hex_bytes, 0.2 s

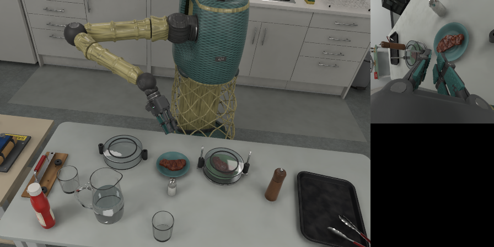R -3 911 1030, 50 68 -53, -55 73 41, 16. Base. Camera 1071, 5 65 76, 100 -7 0

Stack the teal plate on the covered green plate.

8659DF83B976857921DB5802800803
